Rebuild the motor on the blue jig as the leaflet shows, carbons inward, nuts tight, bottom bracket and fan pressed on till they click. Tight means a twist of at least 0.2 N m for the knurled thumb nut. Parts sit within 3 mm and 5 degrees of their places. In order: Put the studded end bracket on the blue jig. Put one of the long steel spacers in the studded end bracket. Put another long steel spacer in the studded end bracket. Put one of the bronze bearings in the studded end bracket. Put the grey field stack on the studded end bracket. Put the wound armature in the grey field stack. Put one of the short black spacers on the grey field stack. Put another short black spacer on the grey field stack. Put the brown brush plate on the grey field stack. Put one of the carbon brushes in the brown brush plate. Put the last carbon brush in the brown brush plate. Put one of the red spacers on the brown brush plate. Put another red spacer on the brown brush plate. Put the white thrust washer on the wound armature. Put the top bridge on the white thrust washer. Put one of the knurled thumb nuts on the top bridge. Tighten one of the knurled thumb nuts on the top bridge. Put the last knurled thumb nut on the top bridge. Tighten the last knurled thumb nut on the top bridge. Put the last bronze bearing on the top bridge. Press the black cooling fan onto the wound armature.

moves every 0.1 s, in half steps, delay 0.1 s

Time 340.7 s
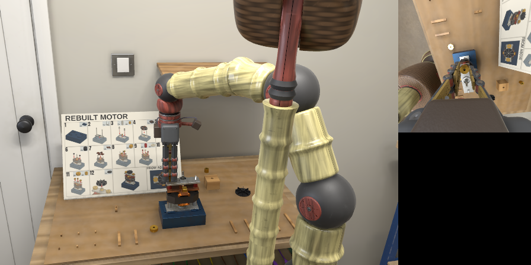C523 R490642510501600500501500600023e555549432

R501496498502622501500
R502496497503620502500
R502496497503620502500
R502496497502622501500
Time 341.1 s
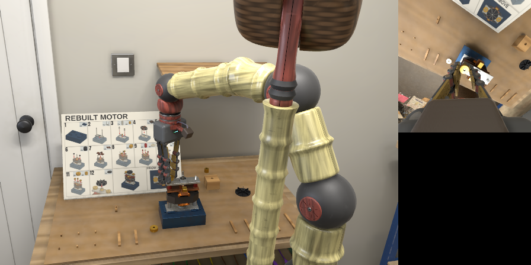C523 R490642510501600501579499562023e556549432

R502496497500622500500
R502496497502620501500
R502496497502620501500
R501496496502622501500
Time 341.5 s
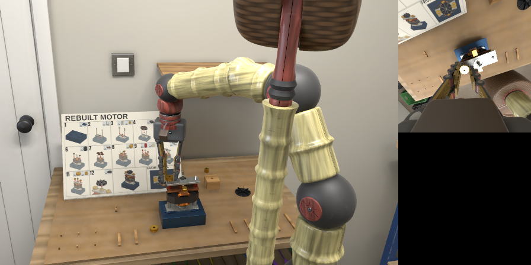C523 R490642510501600501598499478023e556549432

R501496496502622501500
R501496496502620501500
R501496496500620503500
R501496496500622503500
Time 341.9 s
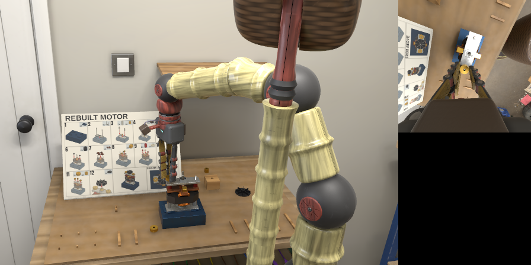C523 R490642510502600501544500410023e556549432

R501496496502622501500
R500496497502620501500
R500496497502612501500
R500496497502572501500
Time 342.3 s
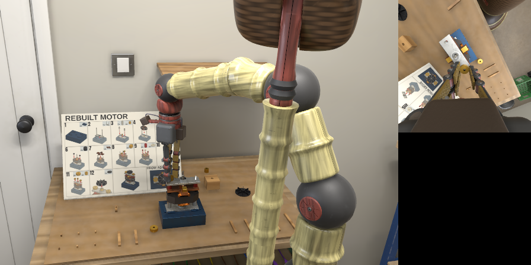C523 R490642510501600500451501413023e555549432

R501496496502528501500
hold
hold
R501496496500500500510
R501496496500500500508
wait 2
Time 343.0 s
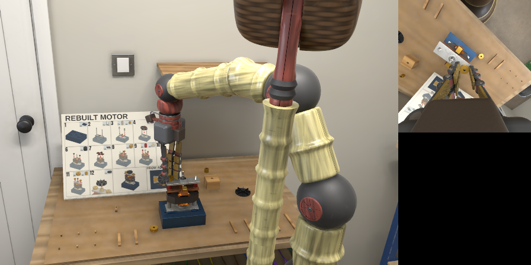C523 R490642510501600501441501419023e556549432

hold
hold
R503498500500494500500
R504498501500452500500
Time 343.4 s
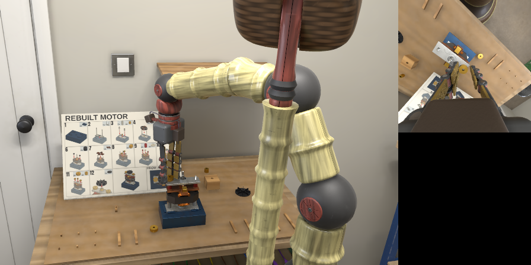C523 R490642510501600501441501419031e556549432

R504496501500406500500
R504494501497386500500
R503496500498382499500
R503498500500380500500
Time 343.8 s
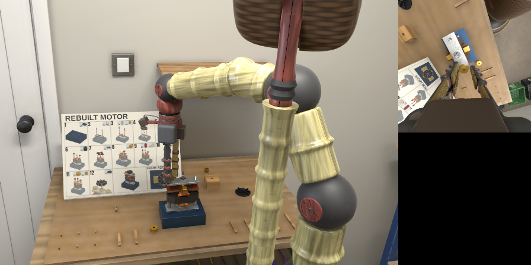C523 R490641510501600500505500400031e556549432

R504496498500380500500
R506496499498382499500
R503496500498382499500
R503498500498382499500
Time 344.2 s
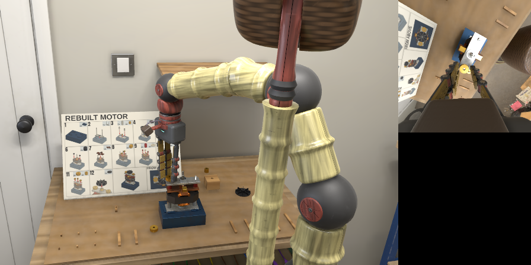C523 R490641510501600501581500441031e556549432

R503496500498380499500
R503496500498380499500
R503496500497382500500
R503498500497382500500
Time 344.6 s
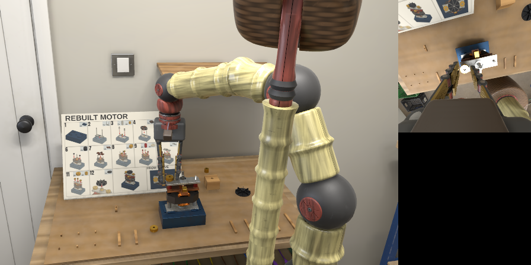C523 R490641510501600501597499525031e556549432

R503498500500382500500
R503496500500380500500
R501496498500380500500
R500496500500382500500
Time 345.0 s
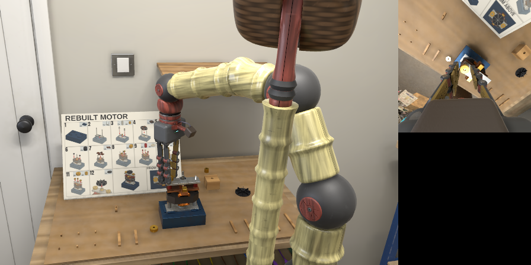C523 R490641510501600501551499586031e556549432

R501498498498382499500
R503496500498380499500
R503496500500380500500
R501496498500382500500
